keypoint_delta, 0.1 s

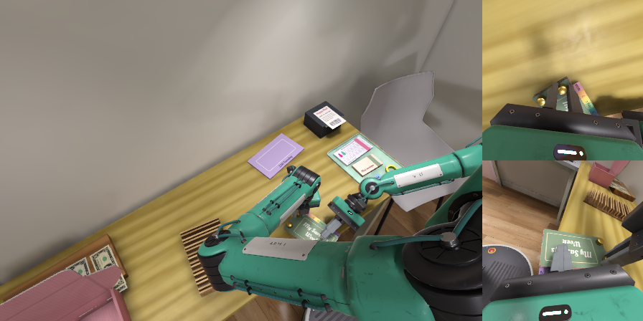R 217 954 407, -71 49 -51, -71 -43 56, 0. L 141 956 487, 1 100 1, 99 -1 11, 19. Base. Camera 983, -5 80 60, 100 6 0

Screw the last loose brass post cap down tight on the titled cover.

R500502501500502501500501501 L502504497480500491516499505
